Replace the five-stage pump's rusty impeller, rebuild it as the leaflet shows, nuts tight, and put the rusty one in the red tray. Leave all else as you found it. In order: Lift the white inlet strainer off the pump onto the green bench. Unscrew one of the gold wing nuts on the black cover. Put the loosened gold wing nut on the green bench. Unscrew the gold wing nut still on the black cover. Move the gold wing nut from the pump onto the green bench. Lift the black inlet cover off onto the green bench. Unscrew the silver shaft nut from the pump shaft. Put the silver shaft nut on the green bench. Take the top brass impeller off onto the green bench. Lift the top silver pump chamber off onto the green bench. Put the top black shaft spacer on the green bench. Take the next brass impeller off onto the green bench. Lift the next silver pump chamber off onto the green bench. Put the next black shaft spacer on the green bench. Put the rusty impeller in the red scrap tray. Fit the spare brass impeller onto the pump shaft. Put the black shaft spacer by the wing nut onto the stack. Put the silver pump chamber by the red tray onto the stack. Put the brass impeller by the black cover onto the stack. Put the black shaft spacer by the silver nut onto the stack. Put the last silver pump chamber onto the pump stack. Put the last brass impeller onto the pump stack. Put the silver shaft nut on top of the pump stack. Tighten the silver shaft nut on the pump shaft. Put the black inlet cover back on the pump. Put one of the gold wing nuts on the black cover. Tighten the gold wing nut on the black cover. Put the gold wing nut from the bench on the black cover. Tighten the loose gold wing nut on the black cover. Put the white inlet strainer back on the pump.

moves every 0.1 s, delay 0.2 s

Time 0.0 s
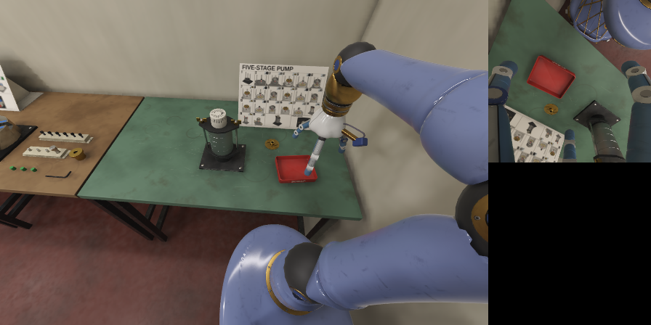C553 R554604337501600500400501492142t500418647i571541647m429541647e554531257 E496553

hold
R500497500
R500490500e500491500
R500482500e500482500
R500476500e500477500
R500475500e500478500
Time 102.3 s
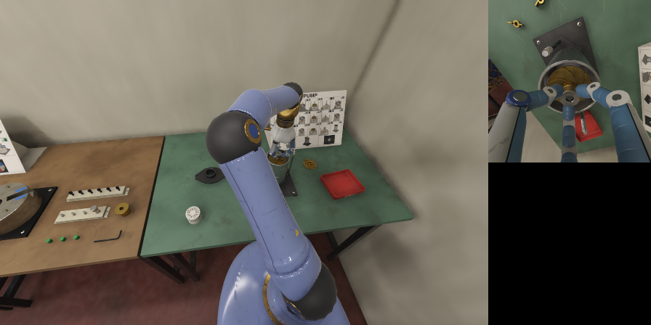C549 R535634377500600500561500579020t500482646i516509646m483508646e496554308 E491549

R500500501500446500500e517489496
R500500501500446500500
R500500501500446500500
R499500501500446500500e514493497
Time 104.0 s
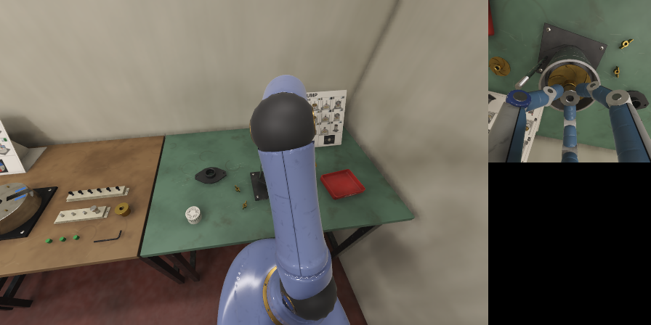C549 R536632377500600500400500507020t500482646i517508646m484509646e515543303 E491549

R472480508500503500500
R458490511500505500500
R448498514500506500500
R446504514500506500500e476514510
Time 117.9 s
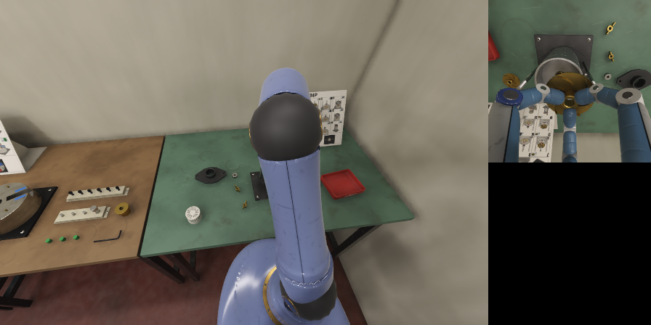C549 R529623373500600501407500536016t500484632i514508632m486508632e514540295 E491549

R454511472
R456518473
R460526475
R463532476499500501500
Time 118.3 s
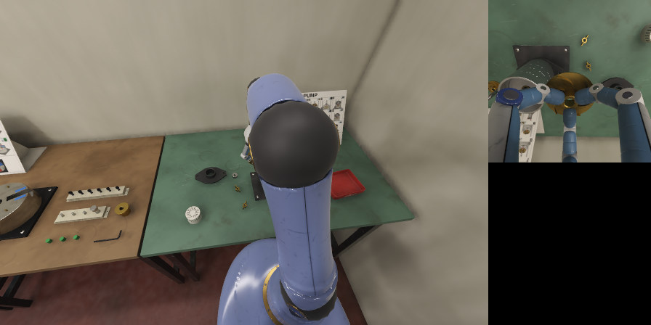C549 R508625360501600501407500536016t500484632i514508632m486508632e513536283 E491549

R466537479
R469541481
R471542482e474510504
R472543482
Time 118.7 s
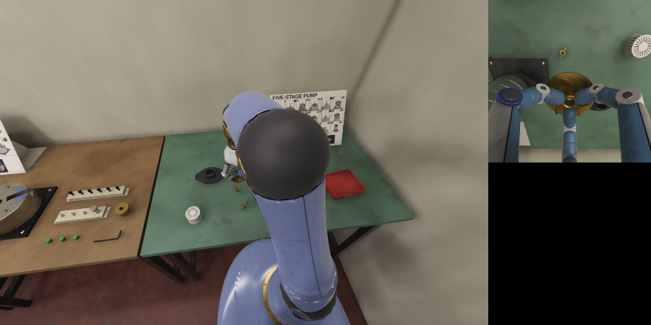C549 R492640351500600500407500536016t500484632i514508632m486508632e507537282 E491549

R474544483
R478547486
R485550490500500500500
R491551494m519488484
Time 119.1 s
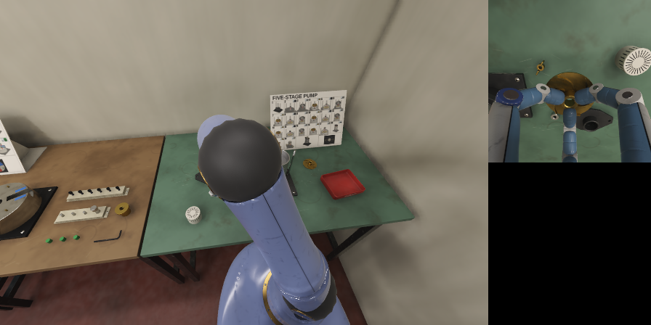C549 R480659344500600500407500536016t500484632i514508632m486508632e495543285 E491549

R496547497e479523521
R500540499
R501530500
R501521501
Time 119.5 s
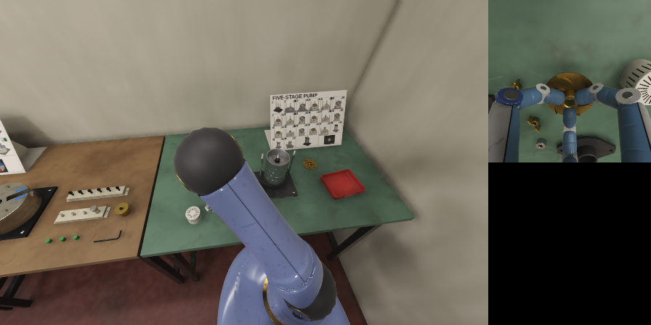C549 R477677341501600499407501536016t500484632i514508632m486508632e487551292 E491549

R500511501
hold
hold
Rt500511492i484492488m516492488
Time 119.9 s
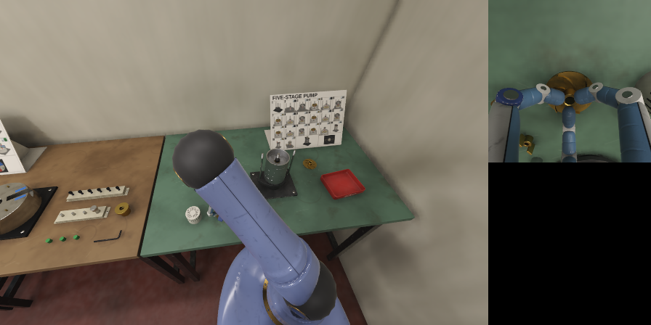C549 R476686342500600500407500536016t500484632i515507632m485507632e484555297 E491549

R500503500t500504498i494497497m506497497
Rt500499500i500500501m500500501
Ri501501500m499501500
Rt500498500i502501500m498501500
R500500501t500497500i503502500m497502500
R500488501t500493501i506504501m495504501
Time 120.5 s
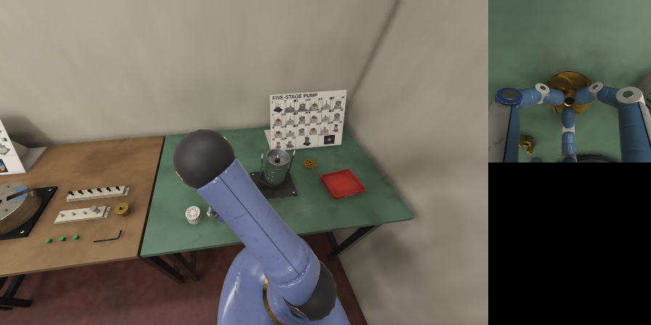C549 R477686341500600500407500536017t500483631i515507631m484507631e485555297 E491549

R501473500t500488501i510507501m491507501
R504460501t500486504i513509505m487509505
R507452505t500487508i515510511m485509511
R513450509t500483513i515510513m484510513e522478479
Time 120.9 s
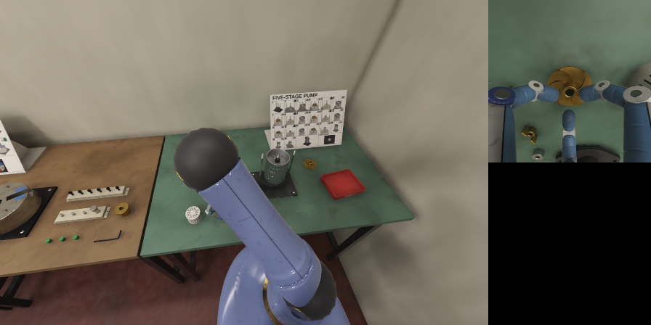C549 R477677342500600500407500536041t500471633i525513633m475514633e488550292 E491549

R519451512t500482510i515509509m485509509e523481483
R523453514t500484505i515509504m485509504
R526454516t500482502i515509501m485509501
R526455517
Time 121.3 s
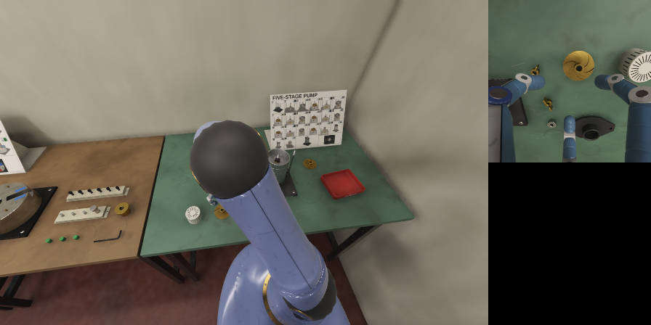C549 R483659345500600500407499536080t500452646i542524646m458524646e496543286 E491549

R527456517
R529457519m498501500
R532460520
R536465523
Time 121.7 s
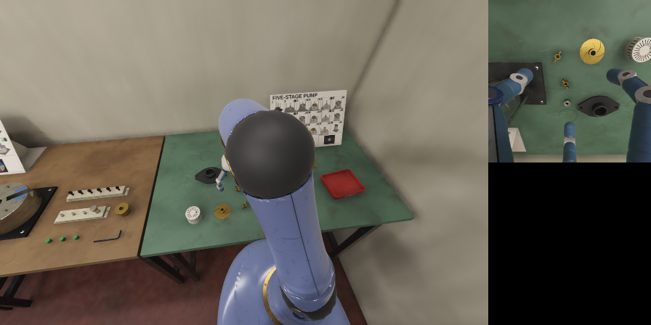C549 R494640352500600500407500536109t500438647i554531647m446531647e507537283 E491549

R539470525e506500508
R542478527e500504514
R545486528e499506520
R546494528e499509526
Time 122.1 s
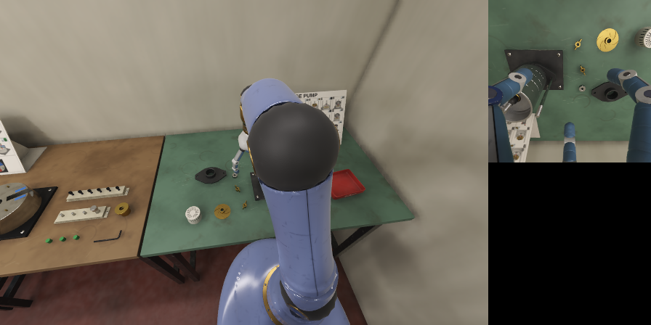C549 R512625363500600500407500536110t500437647i554532646m445532647e513536286 E491549

R546499528e500511529
R541506525e501512529
R534514520e502512526
R521526512e499511520
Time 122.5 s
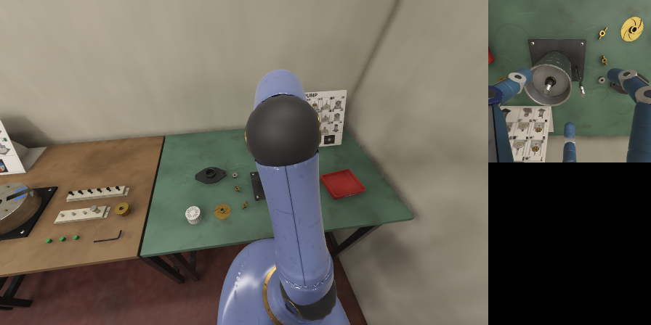C549 R528624373500600499407500536110t500437647i554532646m445532647e513539294 E491549

R509535506
R502533501
R500525500
R500513499
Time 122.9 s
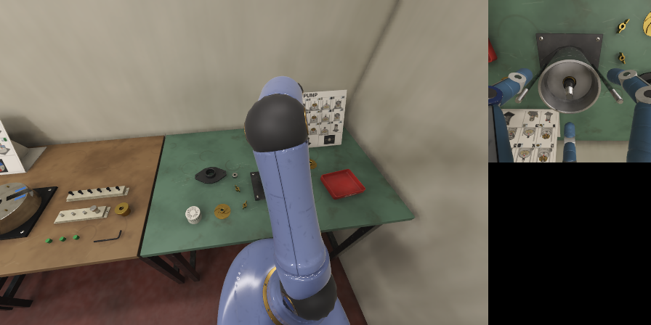C549 R536635377500600499407500536110t500437647i554532646m445531647e513544304 E491549

hold
hold
hold
Rt500504500i497498500m502499500
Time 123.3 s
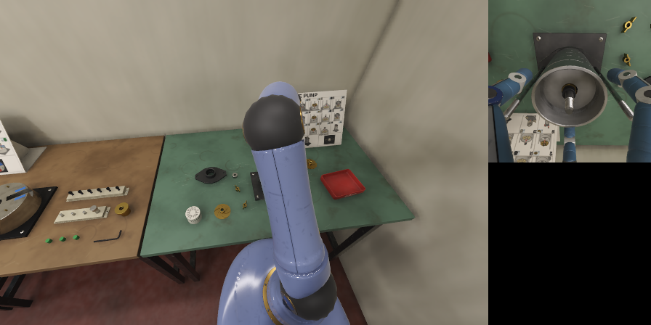C549 R536640377500600500407500536110t500437647i554532646m445531647e512546306 E491549

Rt500510500i492495500m507496500
Rt500513500i489494500m510494500
Rt500509500i490494500m510494500
Rt500493500i495497500m504498500
R500500500t500497500i495497500m504498500
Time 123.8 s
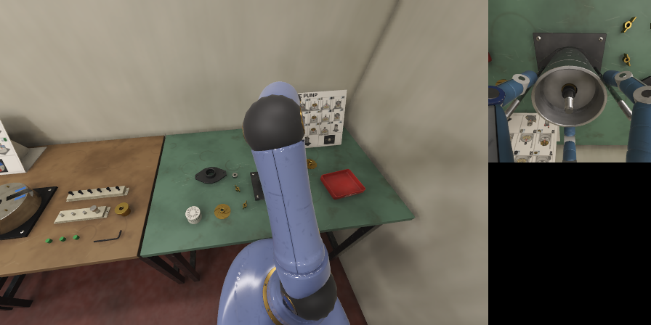C549 R536640377500600500407500536093t500446647i547527646m452527647e512546306 E491549

Rt500506500i487492499m513493499
Rt500515499i478488497m522488497
Rt500515499i477487496m523487496
Ri477488496
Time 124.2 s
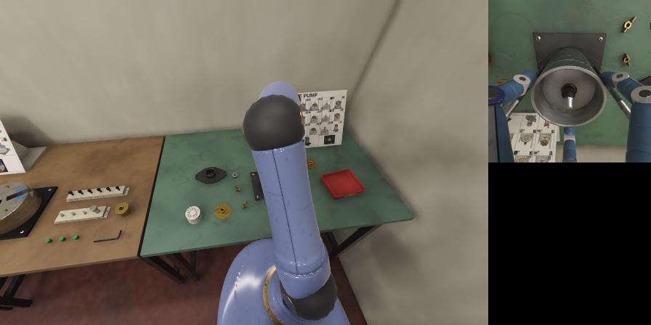C549 R536640377500600500407500536092t500444647i546526646m453526647e512546306 E491549

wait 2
R501491500
R501481500
R500471500
R499465500
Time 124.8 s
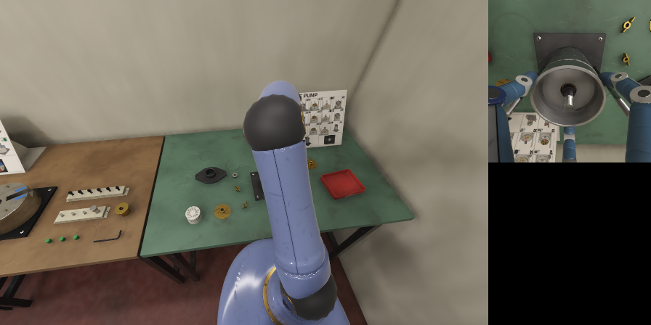C549 R536638377500600500407500536090t500445647i545525647m454525647e512545305 E491549

R496461500
R490462499e500493488
R475471496e494494487
R460483493m523489497e491495485
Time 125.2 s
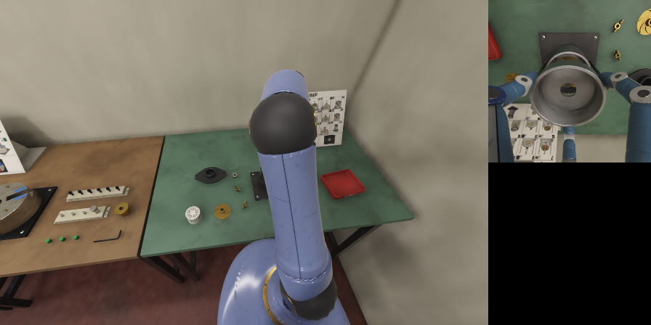C549 R535624377500600500407500536090t500445647i545525647m454525646e514542301 E491549

R449493491e488497485
R444499490e486499487
R442504490500500501500e485501489
R443508490
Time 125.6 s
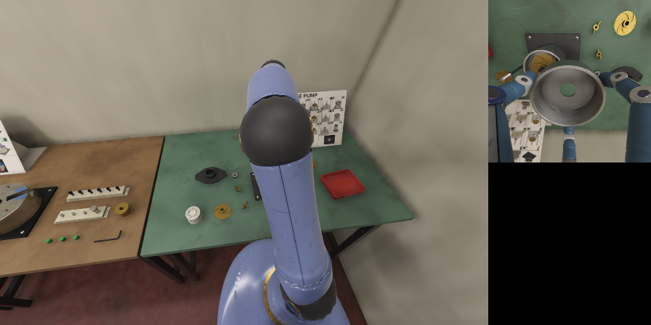C549 R518618374501600500407501536090t500445647i545525647m454526647e511540295 E491549

R445512490
R446515491
R447519491
R448522491e475511499
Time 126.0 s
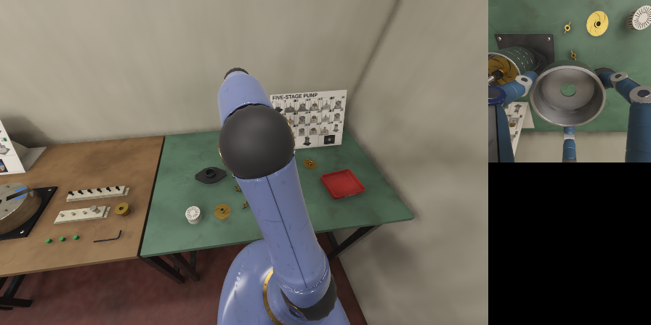C549 R494622370500600500407500536090t500445647i545525647m454526647e504541291 E491549

R449524490
R449525491
R450526491
R450526491
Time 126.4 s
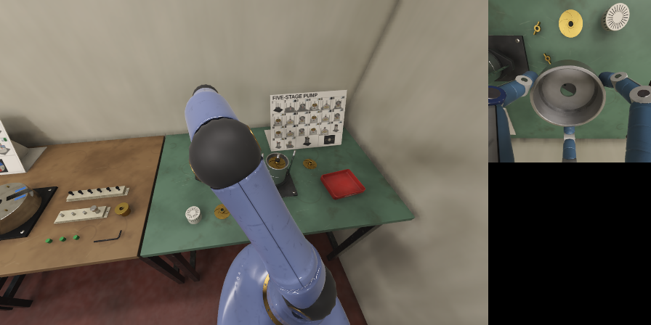C549 R472632367501600500407501536090t500445647i545525647m454526647e494546291 E491549

R449525491
R449525491e472524502
R450525492e472527501
R450526492
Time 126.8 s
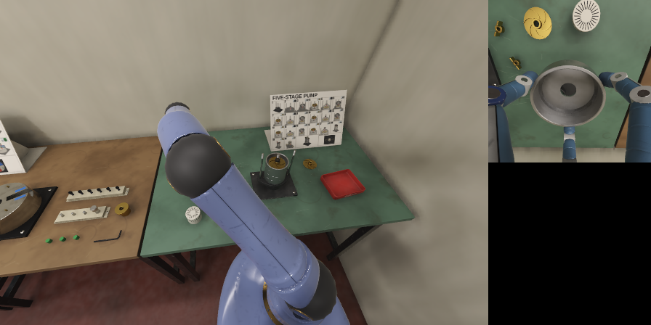C549 R450643363501600500407501536090t500445647i545525647m454526647e483554292 E491549

R451528492
R454531492
R464539494
R476546496
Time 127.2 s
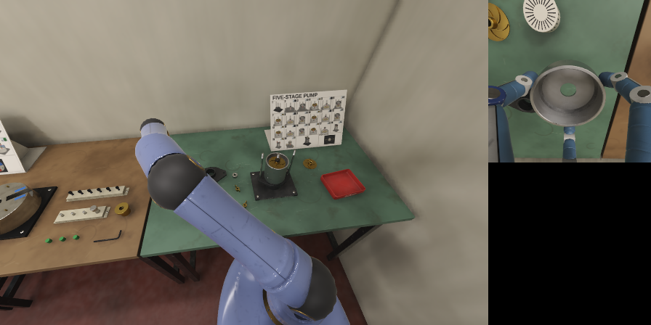C549 R429655359501600500407501536090t500445647i545525647m454526647e472566294 E491549

R488547498
R497543500i477490496e489523504
R501533501
R501522501
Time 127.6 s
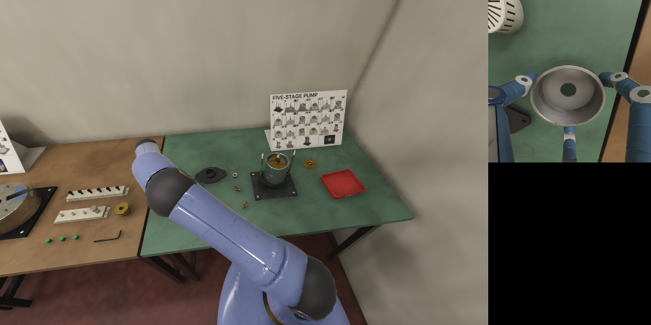C549 R420674358501600500407501536090t500445647i545525647m454526647e465579297 E491549

R501510500
hold
hold
R501502500t500510500i483491498m517491498
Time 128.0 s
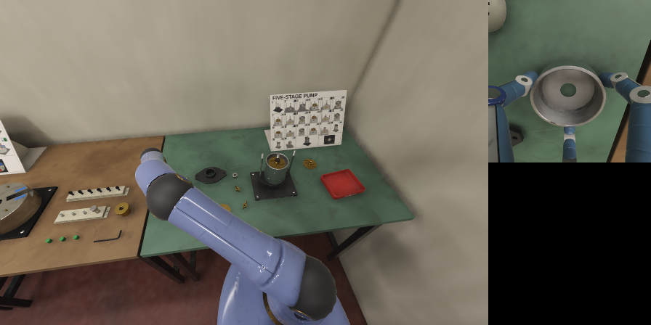C549 R420682358500600500407500536090t500445647i544526647m454526647e463585298 E491549

R501503500t500503500i494497500m506497500
Rt500499500i501500500m499500500
Rt500499500i501501500m499501500
Rt500498500i501501500m499501500
R501498500t500498500i502501500m499501500
R500486500t500494500i506503500m495503500
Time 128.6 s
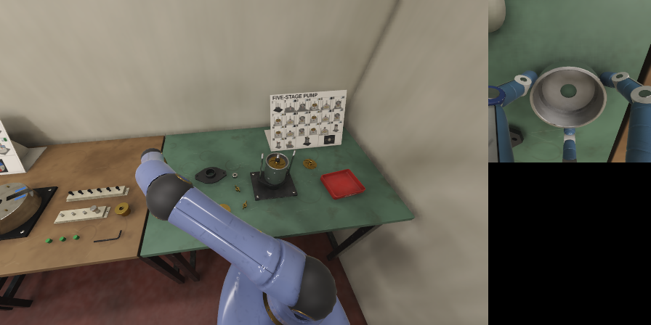C549 R420683358500600500407500536094t500444647i546527647m452527647e463585298 E491549

R500473500t500495500i508504500m494503500
R500468500i505503500
R500473500m498501500
R500484500
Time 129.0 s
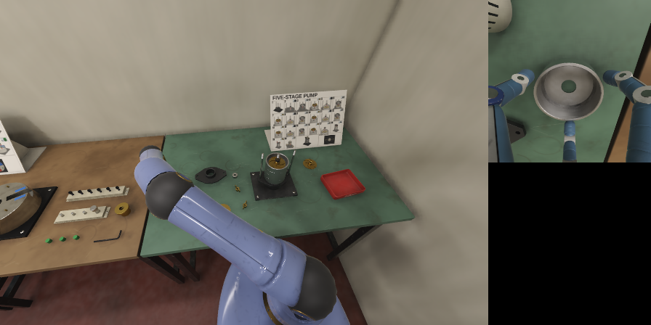C549 R420678358500600500407500536104t500439647i551530647m448530647e464582297 E491549

hold
R500499500
hold
R502499500t500504500i498499500m502499500
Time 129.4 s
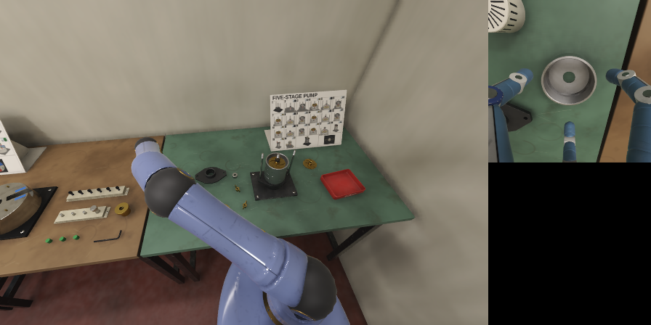C549 R420670358500600500407500536107t500438647i553531647m447531647e465578296 E491549

R509494501t500510500i493496500m507496500
R518488503t500513500i490494500m510494500
R530480505t500509500i490494500m510494500
R540475507i490494499m510494499
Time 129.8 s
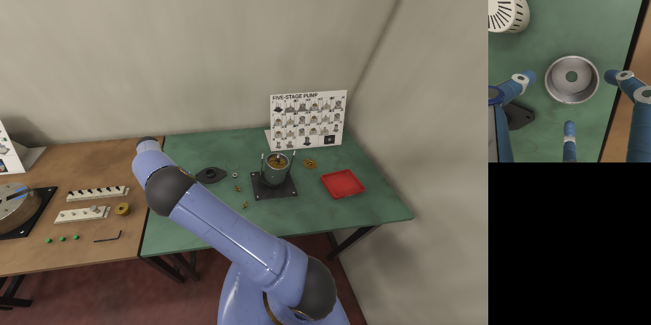C549 R424668359500600500407500536093t500447647i548528647m452527647e467575296 E491549

R547472508t500503500i490494495m510494495e520470495
R549471509t500504500i490494491m510494491
R549471508t500508495i489494487m511494487
R549471509t500511491i490494491m510494491
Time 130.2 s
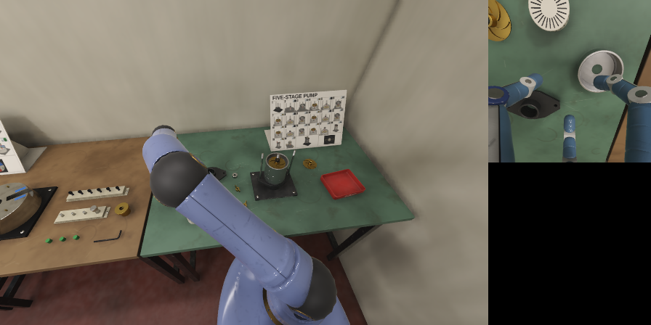C549 R439659361499600500407499536072t500452647i536521644m464521644e473565294 E491549

R549471509t500512488i490495495m510495495
R549471509t500512490i495497498m508496498
R549471508t500509494i496498499m504498499e523482497
R550471508t500506498i497498500m502498500
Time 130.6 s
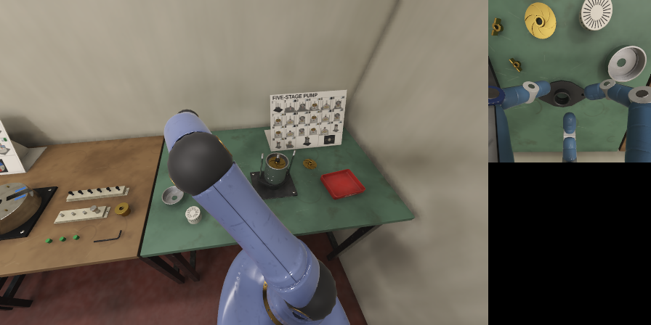C549 R460647365499600500407499536043t500466636i524514633m476514633e484554293 E491549

R548471509t500505499m501499500
R549472509t500497501i496498498m505497498
R550474509t500509495i485491491m515492491
R552477509t500503498i496498498m503498498
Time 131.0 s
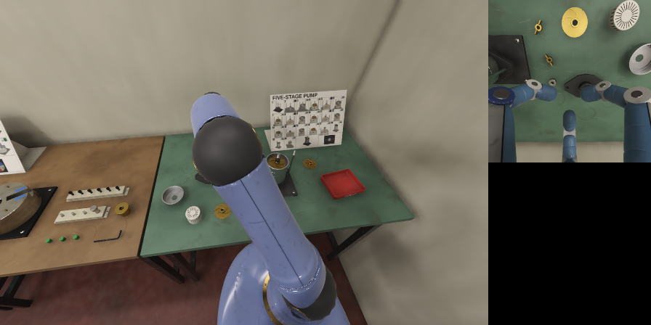C549 R480634368499600500407499536033t500474633i521512633m479512633e495546292 E491549

R553481509t500503500i504502502m495503502e517493503
R554486509i508505505
R554490509t500499502m495503503
R555494510
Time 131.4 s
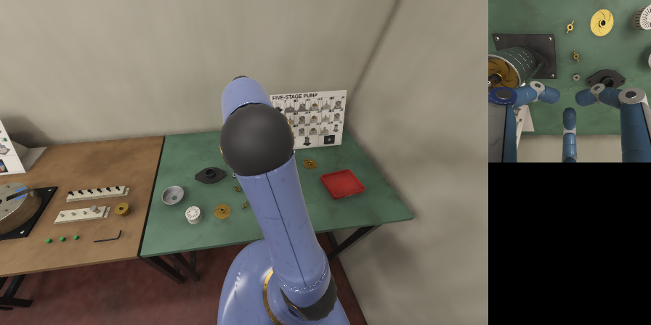C549 R502626372499600500407499536025t500477631i517510631m483510631e504542293 E491549

R555498510
R553503509
R542513507e506506515
R530524505e500509516
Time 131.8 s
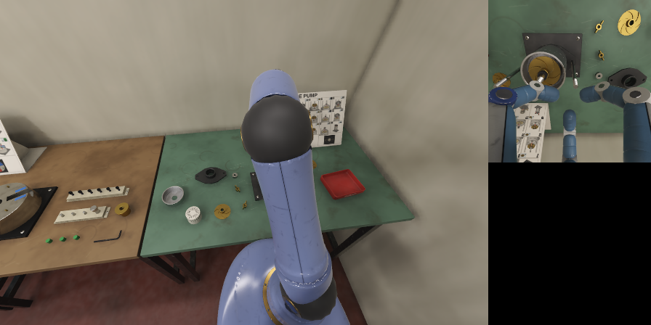C549 R528624376499600500407499536030t500477633i520512633m480512632e513541298 E491549

R515536503
R506542501
R501537500
R500526499
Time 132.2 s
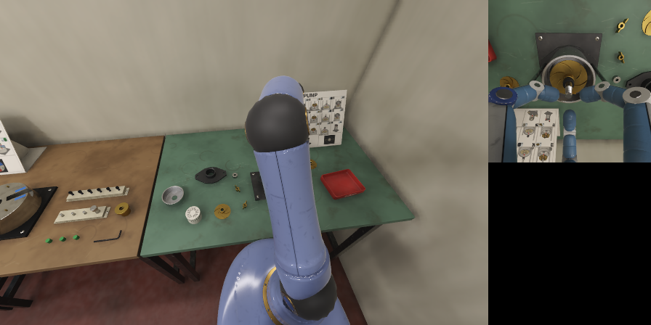C549 R536635377499600499407499536030t500477633i520512633m480512632e513544304 E491549

R500513499
hold
hold
hold
